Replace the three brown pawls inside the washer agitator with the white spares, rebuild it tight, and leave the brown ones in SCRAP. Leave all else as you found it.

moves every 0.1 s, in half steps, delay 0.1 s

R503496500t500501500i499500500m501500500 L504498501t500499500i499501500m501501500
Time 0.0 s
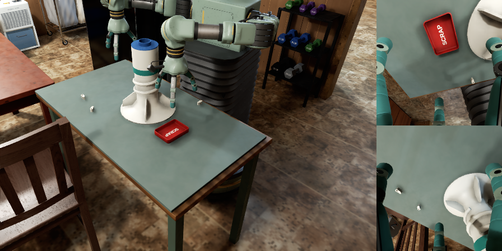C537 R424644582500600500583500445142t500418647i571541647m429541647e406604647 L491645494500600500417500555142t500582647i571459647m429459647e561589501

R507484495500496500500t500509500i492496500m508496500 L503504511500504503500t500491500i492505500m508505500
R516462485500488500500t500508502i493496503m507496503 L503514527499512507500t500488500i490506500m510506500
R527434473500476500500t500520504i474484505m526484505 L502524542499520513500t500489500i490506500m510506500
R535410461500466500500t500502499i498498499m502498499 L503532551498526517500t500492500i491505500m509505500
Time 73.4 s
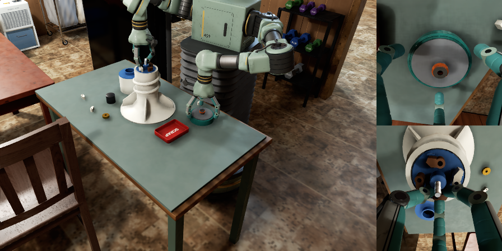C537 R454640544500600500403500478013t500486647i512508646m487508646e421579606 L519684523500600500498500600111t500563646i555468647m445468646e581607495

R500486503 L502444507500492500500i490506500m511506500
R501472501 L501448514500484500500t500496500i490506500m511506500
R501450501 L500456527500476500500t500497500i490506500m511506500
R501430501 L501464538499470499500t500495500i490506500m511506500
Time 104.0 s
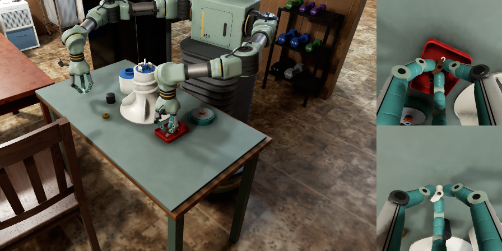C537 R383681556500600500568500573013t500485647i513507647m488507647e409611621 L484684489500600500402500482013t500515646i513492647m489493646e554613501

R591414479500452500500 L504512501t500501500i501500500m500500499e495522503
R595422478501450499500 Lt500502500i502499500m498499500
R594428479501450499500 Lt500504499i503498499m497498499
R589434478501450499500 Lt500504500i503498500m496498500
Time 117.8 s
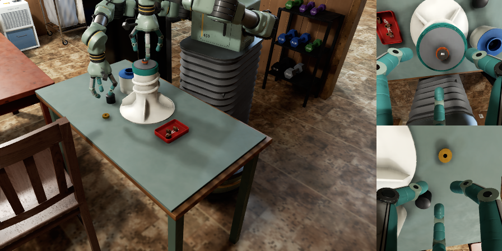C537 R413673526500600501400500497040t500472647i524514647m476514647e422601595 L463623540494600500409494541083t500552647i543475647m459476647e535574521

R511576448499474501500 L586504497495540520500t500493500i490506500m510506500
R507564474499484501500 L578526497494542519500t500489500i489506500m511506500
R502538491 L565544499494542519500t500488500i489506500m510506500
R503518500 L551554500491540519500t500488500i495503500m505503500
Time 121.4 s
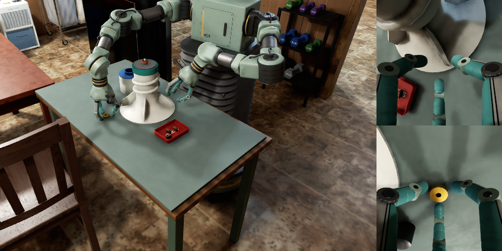C537 R415691519500600500401500485040t500472647i524514647m476514647e427613587 L488674538443582499498500600043t500530646i525485646m474485647e576617495

Rt500505500i496498500m504498500
R503498503t500506500
Ri496497500m504498500
Rt500506500i496497500m505498500
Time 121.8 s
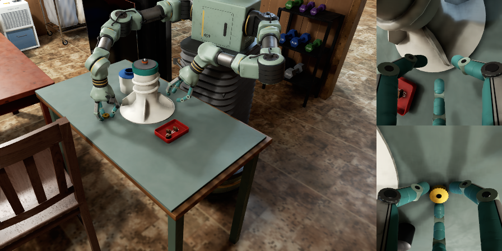C537 R415691519500600500401500485034t500475647i522513647m478513647e427614587 L488674538443582499498500600043t500530646i525485646m474485647e576617495

Rt500505500i496497500m504497500
Ri496498500m504497500
Rt500503498i495498498m504497498
Rt500507496i490495495m510495495
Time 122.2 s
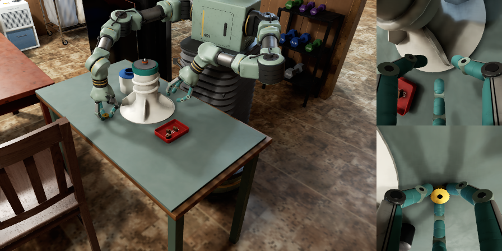C537 R415691519500600500401500485025t500480647i518510647m481511647e427614587 L488674538443582499498500600043t500530646i525485646m474485647e576617495

R502496504t500510494i487492492m514493492
R502484504t500511495i487492492m514493492
R502472504i487492493
R501472501
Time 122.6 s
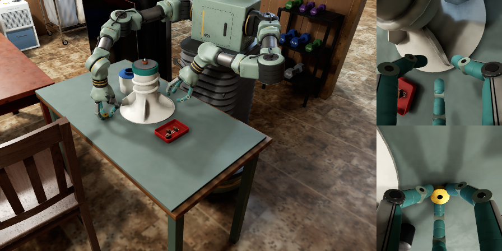C537 R415691519500600500401500485022t500482646i517509646m483510646e427613587 L488674538443582499498500600043t500530646i525485646m474485647e576617495

Ri486493493
R501490501
hold
hold
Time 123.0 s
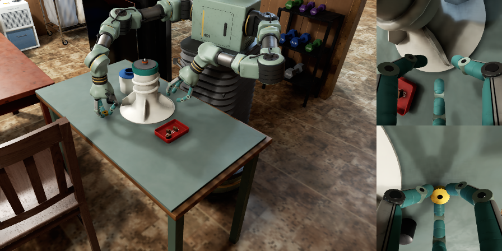C537 R415688519500600500401500485022t500482646i517509646m483510645e427611587 L488674538443582499498500600043t500530646i525485646m474485647e576617495

hold
hold
R504476504500496500500
R509454505500490500500
R518420510500482500500
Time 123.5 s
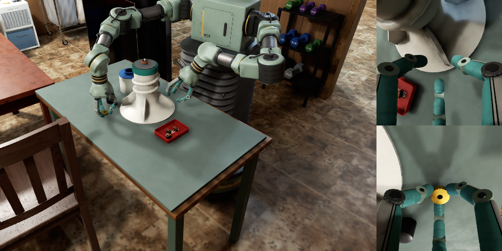C537 R415686519500600500401500484022t500482646i517509646m483510645e427611587 L488674538443582499498500600043t500530646i525485646m474485647e576617495

R531396517500472500500
R541378523500464500500
R550372528500458500500
R554374530501454499500t500511495i484491492m515493493
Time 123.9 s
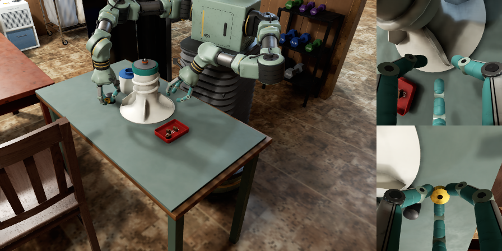C537 R419670521500600499405500469022t500482646i517509646m483510645e425601591 L488674538443582499498500600043t500530646i525485646m474485647e576617495

R554380530501452499500t500513494i482490490m517492491
R553384528501452499500t500514493i481489489m518491490
R551388527500452500500
R551388527500452500500
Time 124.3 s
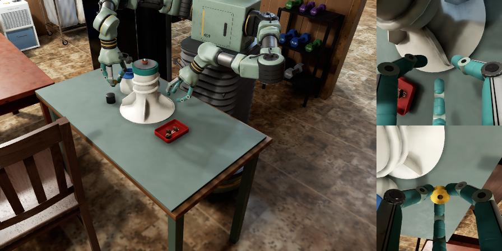C537 R428651525501600500417500444022t500482645i517509646m484510645e424587596 L488674538443582499498500600043t500530646i525485646m474485647e576617495

R553388528501452501500t500513494
R554388530501452501500
R560388532500452500500
R570396536500454500500
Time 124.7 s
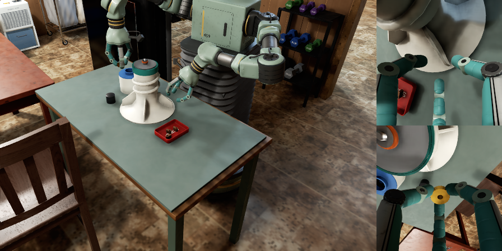C537 R436633530500600500435500424022t500482645i517509646m484510645e427575600 L488674538443582499498500600043t500530646i525485646m474485647e576617495

R580412542501456499500
R583454545501462499500
R577494542501470499500
R557530529500478500500
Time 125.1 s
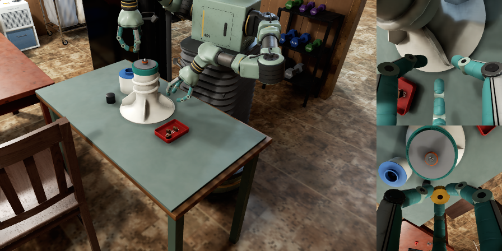C537 R449620536500600500456500410022t500482645i517509646m484510645e430565604 L488674538443582499498500600043t500530646i525485646m474485647e576617495

R532544518500484500500
R515536508
hold
hold
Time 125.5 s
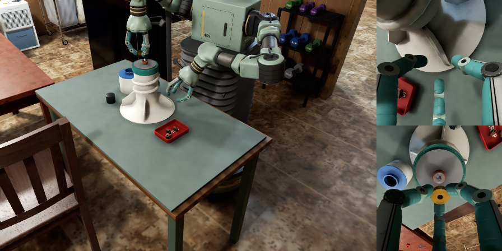C537 R454626539500600500464500407022t500482645i517509646m484510645e428567605 L488674538443582499498500600043t500530646i525485646m474485647e576617495

hold
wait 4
R500500503
hold
hold
